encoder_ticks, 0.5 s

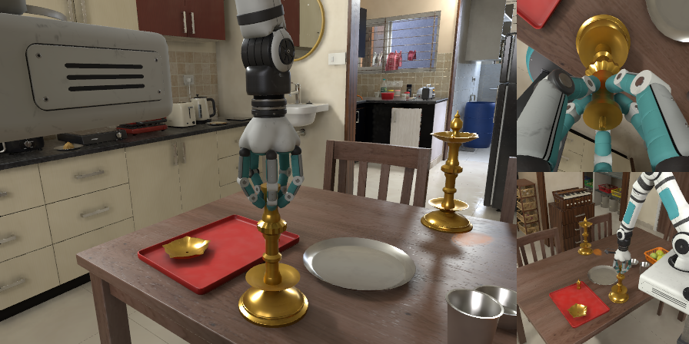R joints 11 35 128 0 17 104, 441 -71 218, 0 0 -100, -41 -91 0, 21, tips 0 -18 147, 18 -6 146, 11 15 147, -11 15 147, -18 -6 146. Torso joints 862. Base. Camera -119 -356 430, 85 47 -25, 48 -88 -3
2169,2446,3509,2048,2239,3226,21,0,-18,147,18,-6,146,11,15,147,-11,15,147,-18,-6,146,862,0,0,2048

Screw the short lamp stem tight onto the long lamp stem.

2168,2445,3511,2047,2235,3912,6,0,-10,143,8,0,141,3,5,140,-4,3,139,-6,-4,140,863,0,0,2048
